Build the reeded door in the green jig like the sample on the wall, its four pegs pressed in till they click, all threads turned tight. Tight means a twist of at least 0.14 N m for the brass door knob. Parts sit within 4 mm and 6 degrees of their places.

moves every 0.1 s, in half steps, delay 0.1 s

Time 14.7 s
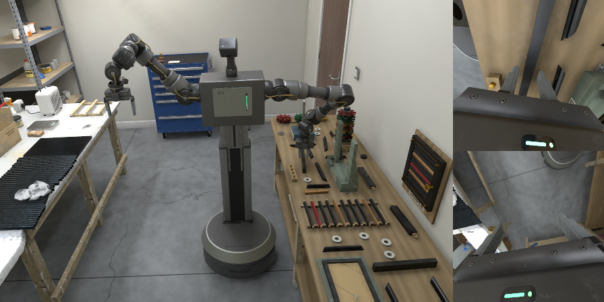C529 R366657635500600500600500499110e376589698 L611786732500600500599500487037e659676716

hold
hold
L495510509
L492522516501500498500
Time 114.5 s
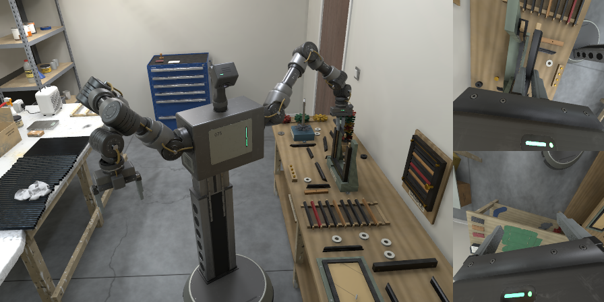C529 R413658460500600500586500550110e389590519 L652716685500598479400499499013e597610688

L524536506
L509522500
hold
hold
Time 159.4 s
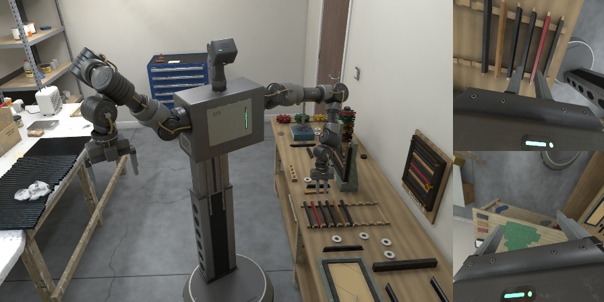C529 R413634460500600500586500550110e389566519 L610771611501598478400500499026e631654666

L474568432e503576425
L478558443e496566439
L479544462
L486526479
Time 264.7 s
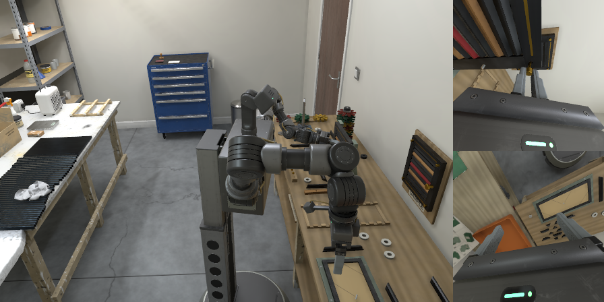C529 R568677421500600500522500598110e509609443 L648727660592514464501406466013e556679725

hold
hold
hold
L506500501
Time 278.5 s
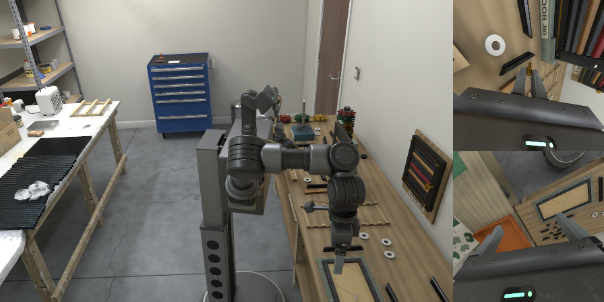C529 R568677421500600500522500598110e509609443 L613777672568572483561433458013e556680725

L527502483530520486500
L526502484530520486500
L526504484528518485500
L528506485530518486500
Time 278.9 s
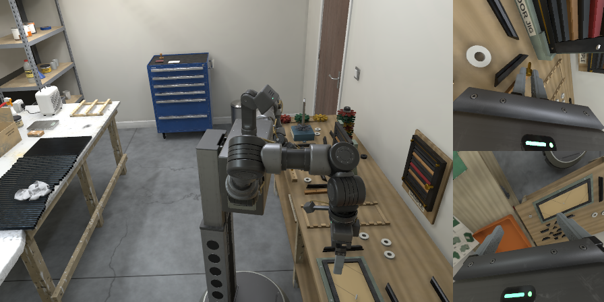C529 R568677421500600500522500598110e509609443 L619777668573567488545439435013e558689724

L528506485530518486500
L527506487530518486500
L529506488532518487500
L529506488532516490500
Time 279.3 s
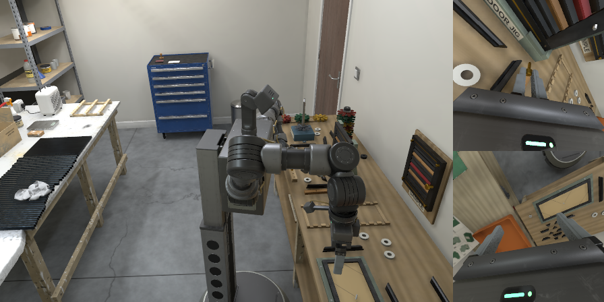C529 R568677421500600500522500598110e509609443 L624778666578562491531450420013e560697722

L528508490532516490500
L528508490531516489500
L528508490532516490500
L529508492532514490500
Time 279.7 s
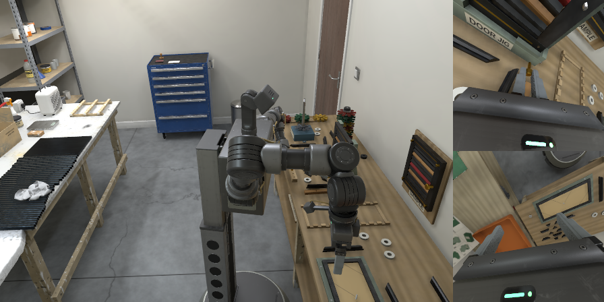C529 R568677421500600500522500598110e509609443 L631780663582557496517469406013e562706720

L531510493532514490500
L532510494531514492500
L536510496526510493500
L539510498516506495500e520514488
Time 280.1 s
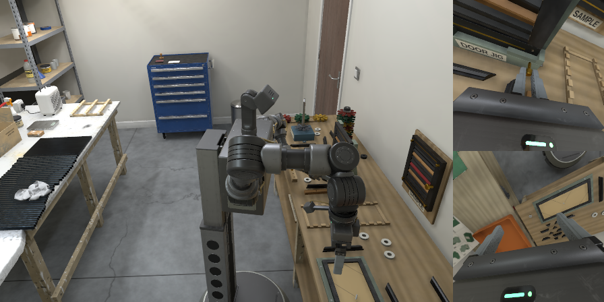C529 R568677421500600500522500598110e509609443 L639782662586551501504495400013e565717715

L541508499
L527504500503500499500
hold
hold
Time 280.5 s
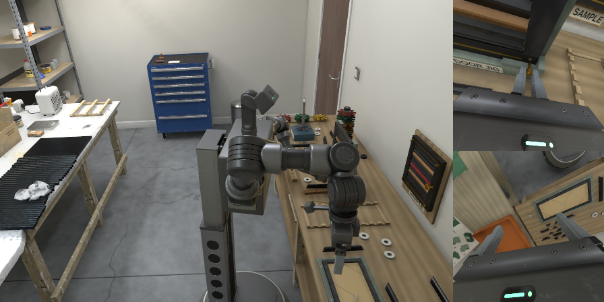C529 R568677421500600500522500598110e509609443 L646784661587550502502501400013e568718713

hold
hold
hold
L506498501500502500500
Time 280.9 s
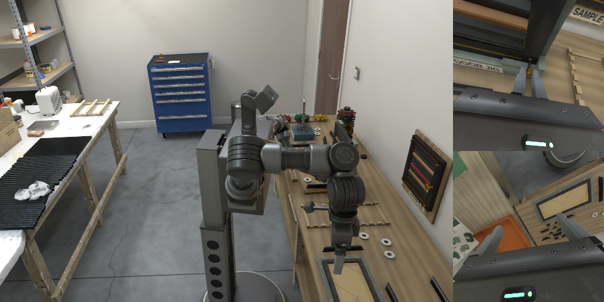C529 R568677421500600500522500598110e509609443 L645784661587550502502500400013e568718713

L512496502
L512500502
L509504500
L511502501
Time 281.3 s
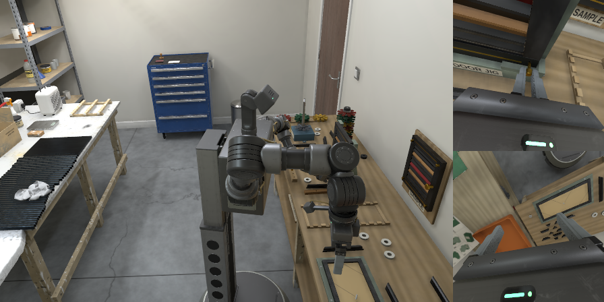C529 R568677421500600500522500598110e509609443 L648784662587550501501500400013e568717713

L513498500
L509498500
hold
hold
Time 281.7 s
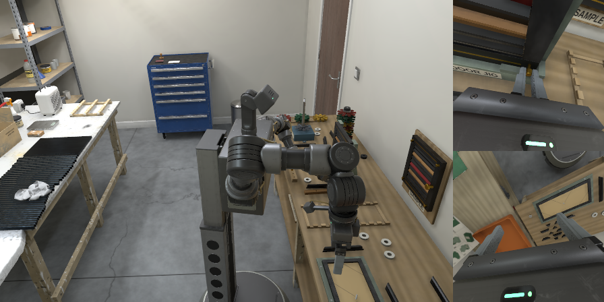C529 R568677421500600500522500598110e509609443 L649784662586550501501500400012e569716713

L506498501
L512498499
L515500501
L515500501499500497500
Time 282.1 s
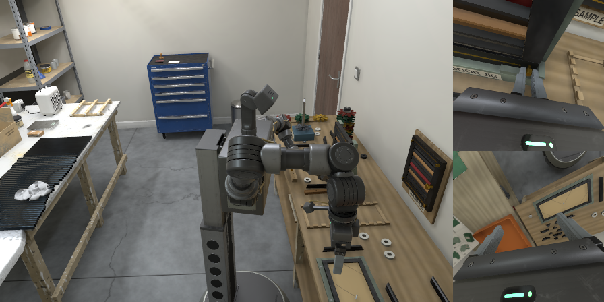C529 R568677421500600500522500598110e509609443 L650784662586550501501500400012e569716713

L509498500
L506500501499500497510
L506500501499500497505
hold
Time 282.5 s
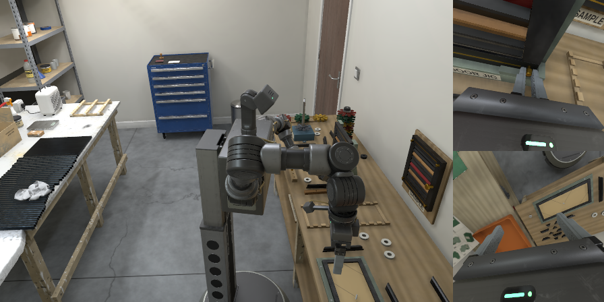C529 R568677421500600500522500598110e509609443 L651784663587550501501500400021e569716714

L505500496
L499500497
L485500499
L474500498
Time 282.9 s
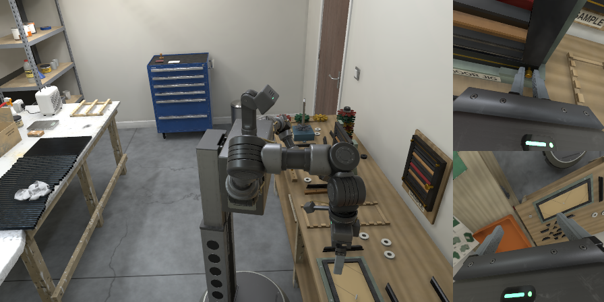C529 R568677421500600500522500598110e509609443 L651784662587549501501500400017e569716713

L476502499
hold
hold
L500500500502500501483
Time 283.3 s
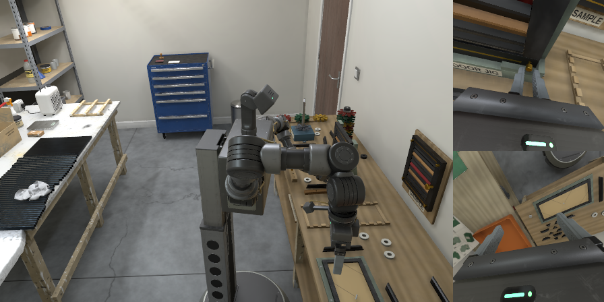C529 R568677421500600500522500598110e509609443 L647784662587549501501500400017e568717714

L500500500
L500500500500500500500
hold
L500500500
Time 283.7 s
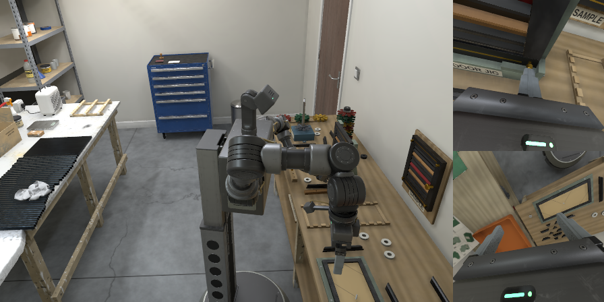C529 R568677421500600500522500598110e509609443 L647784662587549501501500400000e568717714

L507500499
L515500501
L518502500
L518502500
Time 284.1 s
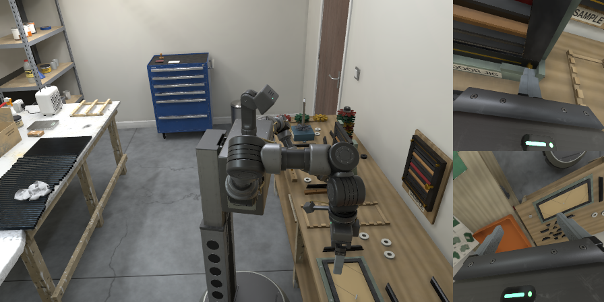C529 R568677421500600500522500598110e509609443 L649784662587550501501501400000e568717713

L522502500
L529504501
L530506502
L529506501
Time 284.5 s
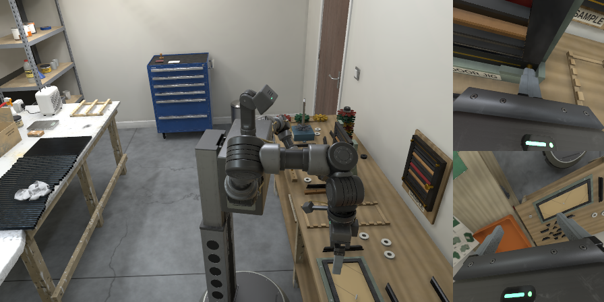C529 R567677421501600500522500598110e509609443 L650784662587550501501500400000e569717713

R506500501 L531506501
hold
hold
hold
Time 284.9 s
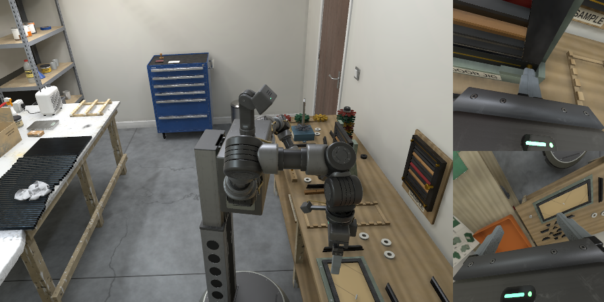C529 R566677421501600500522500598110e508609443 L650784662587550501501501400000e569717713

hold
L507504499
L484500501498500499500
R511502501 L459494501495500502500
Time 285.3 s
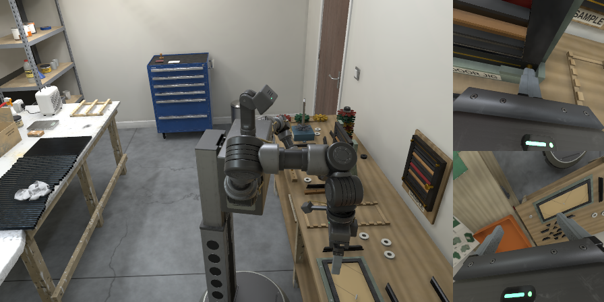C529 R567677421500600500522500598110e508609443 L650784662587549501501500400000e569717713

R500500500 L443484502491498504500
L441480505482494509500
R497498501 L451482508473494513510
L463486510469492516508
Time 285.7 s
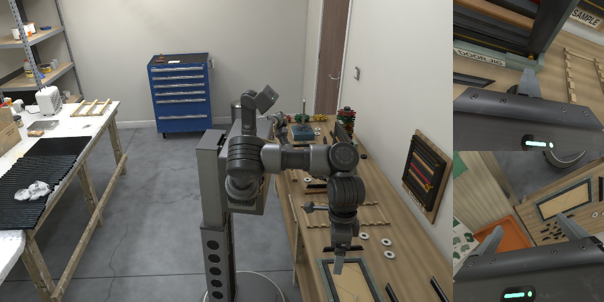C529 R567677421500600500522500598110e509609443 L637780663584555497504487401002e564709718

L465486511467492519508
R500500500 L464484513469492520500
R495500497 L461484514472490519503
L462484516472490519500
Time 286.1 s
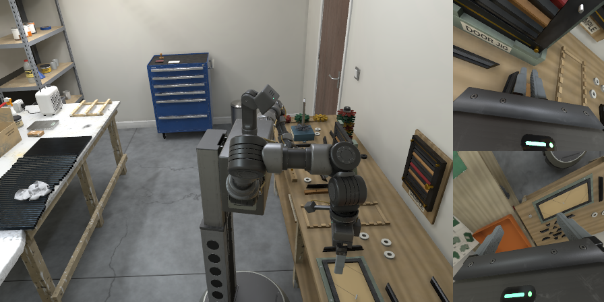C529 R568677421500600500522500598110e509609443 L630777666576564489515466407013e560693723

L463486519471490521504
R502500501 L464488522471488521500
L466488523473486522504
L465490524475486523500
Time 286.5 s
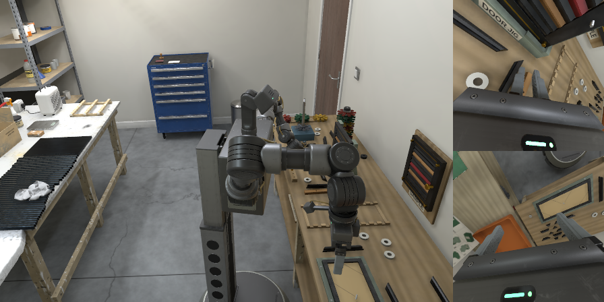C529 R568677421500600500522500598110e509609443 L621774670566572481530451418021e556678725

L466490525475486523504
L466492527476486524500
L466494530476486524503e479456498
L468496531478486525500
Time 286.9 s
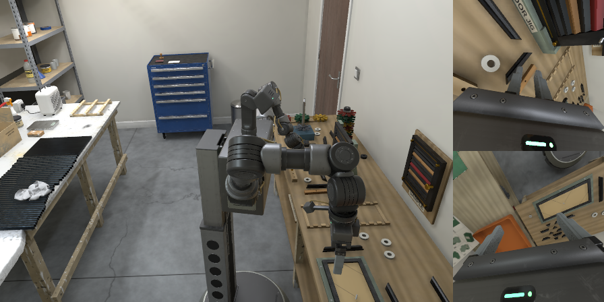C529 R568677421500600500522500598110e509609443 L614772676555579473548444433028e552667724

L470496532478484525500
L470500532480484526500
L472502533480484526500
L472504533483484525500
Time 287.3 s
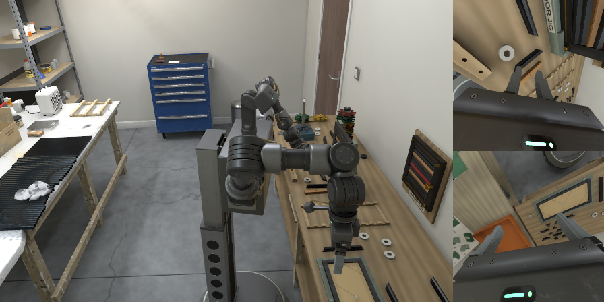C529 R568677421500600500522500598110e509609443 L607772683543584466566445449028e549660723

L472506533484484526500
L473508534483482527500
L473510534483482527500
L473512534485482528500
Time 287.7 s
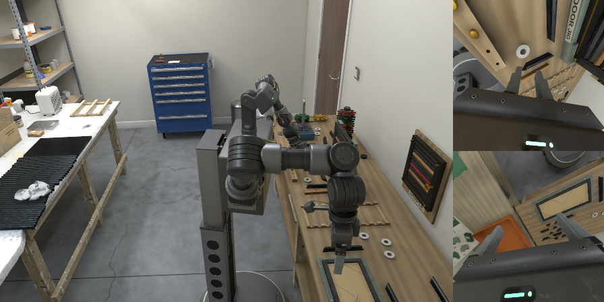C529 R568677421500600500522500598110e509609443 L601774691531587461582455465028e549658723

L474516532487484529500
L474518532487484529500
L474520532488482528500
L477522531490482528500
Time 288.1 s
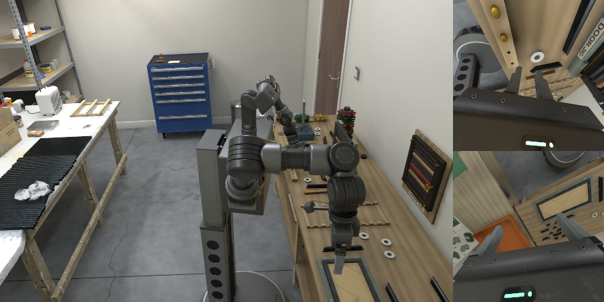C529 R568677421500600500522500598110e509609443 L596777697519588456593469479028e550659723

L475524530491482531500
L479524527493482530500
L480524526494484529500
L484520518495488522500
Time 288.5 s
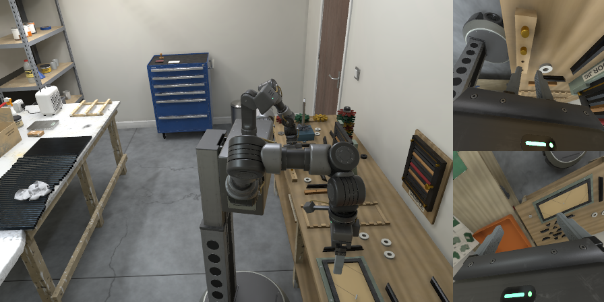C529 R568677421500600500522500598110e509609443 L591783704504587451600493495028e554666724

L489514512497492514500
L495508506499496506500
hold
L497500501502500501500
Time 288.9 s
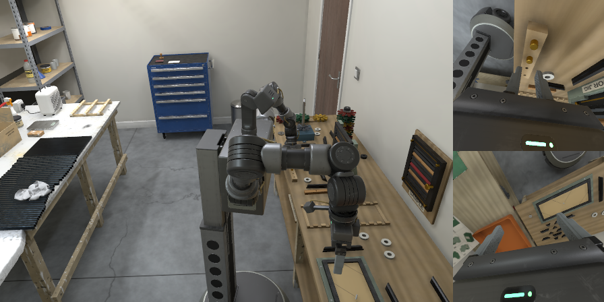C529 R568677421500600500522500598110e509609443 L589785706500586450600499500028e555669724

hold
hold
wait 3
L502500501
hold
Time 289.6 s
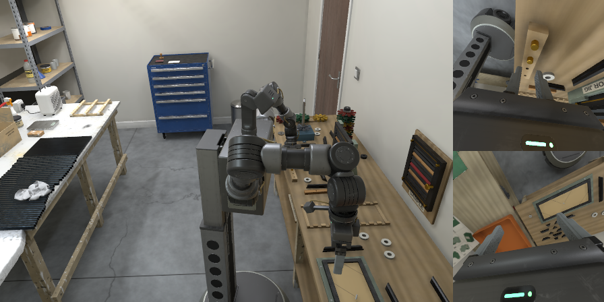C529 R568677421500600500522500598110e509609443 L589785706500587450600500499028e555669724

hold
hold
L499516502
L499530502
L499534502
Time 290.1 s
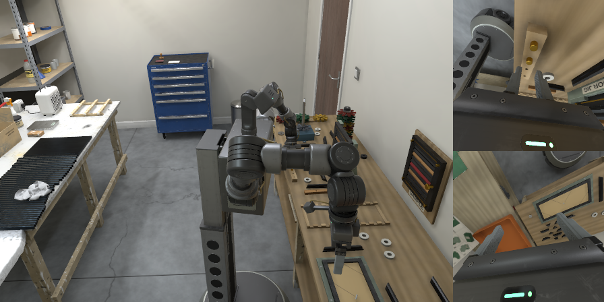C529 R568677421500600500522500598110e509609443 L589787706500587450600500499028e556672724

L501530503
L500518500
L500506500500500500500
L500504500500500500472
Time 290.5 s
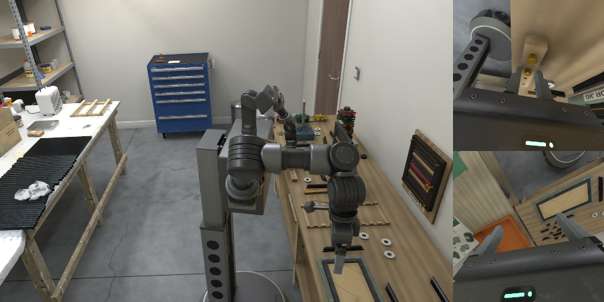C529 R568677421500600500522500598110e509609443 L589792707500587450600500499028e557676724

hold
hold
hold
L503500499
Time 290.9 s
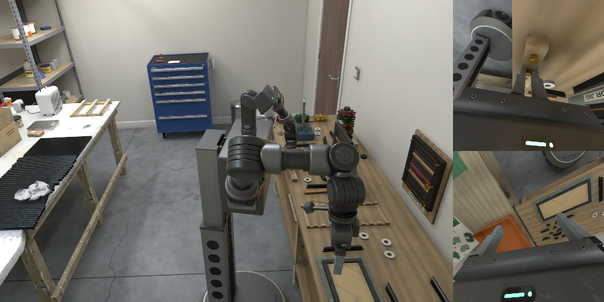C529 R568677421500600500522500598110e509609443 L589792707500586450600500500013e557676724

L503484499
L501466498
L502458501
L501462498
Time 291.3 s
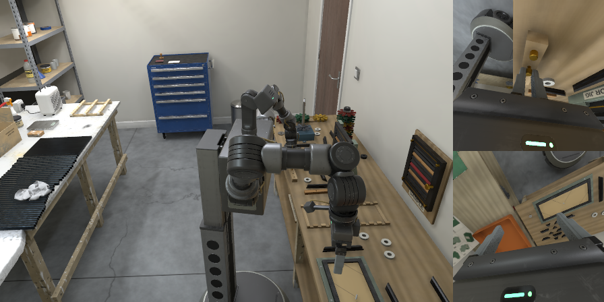C529 R568677421500600500522500598110e509609443 L589787707499587450600500499013e555671724

L500478500
hold
hold
L500500500
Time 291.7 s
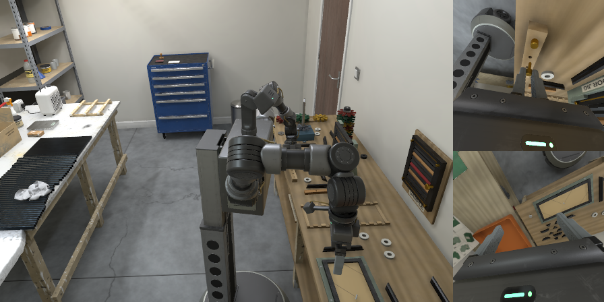C529 R568677421500600500522500598110e509609443 L589783707500587450600500499013e555668724

hold
L506496501502504492500
L514492503504510484500
L522490505505514478500
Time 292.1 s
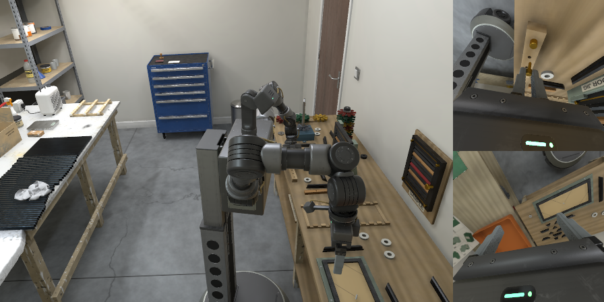C529 R568677421500600500522500598110e509609443 L590783707502587451600496497013e554667724

L525490504506516471500
L529488506508516468500
L530488507509518469500
L529490506511518470500
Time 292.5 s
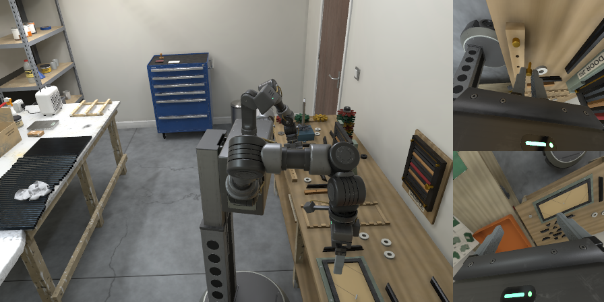C529 R568677421500600500522500598110e509609443 L596781708515588454596475484013e552664724

L530492507513518471500
L530492507513518471500
L530494507513518471500
L529494509515518472500
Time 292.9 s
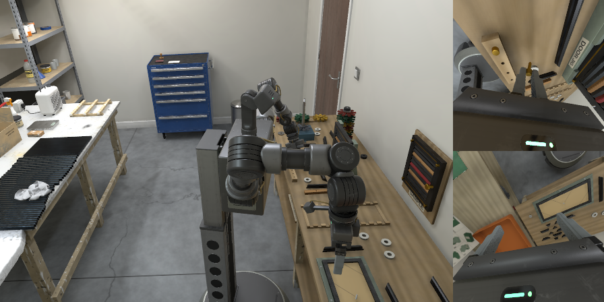C529 R568677421500600500522500598110e509609443 L602779709527587459586459470013e552663724

L529494509517516473500
L532496508517516473500
L530498507518518473500
L529498509520516474500
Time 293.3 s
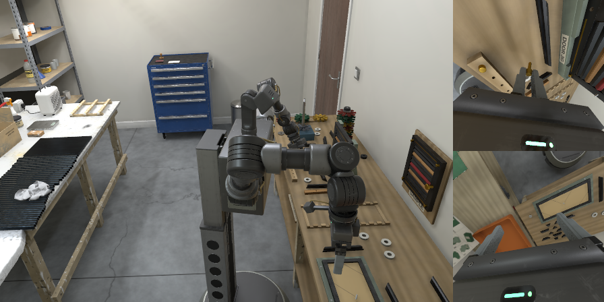C529 R568677421500600500522500598110e509609443 L609778711540585465571447453013e551663724

L529498509520516474500
L529500509520516474500
L528500510522516475500
L529502509524516476500
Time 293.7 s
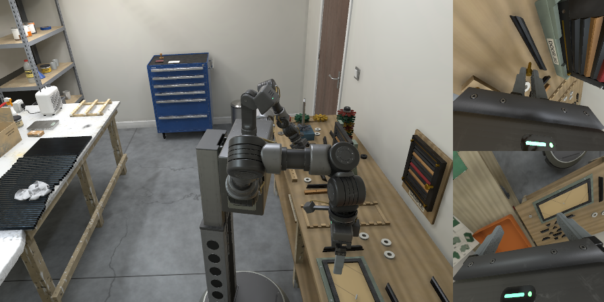C529 R568677421500600500522500598110e509609443 L616778713553580472551444435013e552666724

L529502509524514476500
L531502509524514476500
L528504510525514477500
L527506509527512478500
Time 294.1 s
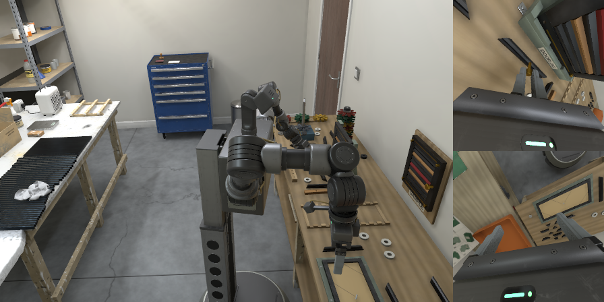C529 R568677421500600500522500598110e509609443 L623778715564574480532450420013e553670725

L528506510527512478500
L528506508527512478500
L527506509528512481500
L527508509530510482500
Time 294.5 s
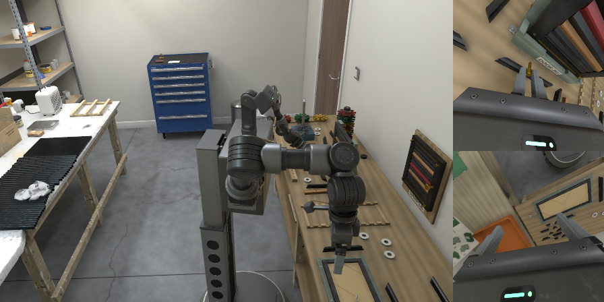C529 R568677421500600500522500598110e509609443 L628780717573567487518462409013e554675725

L527508509530510482500
L525508508530510482500
L525510508530508482500
L529510509529506484500
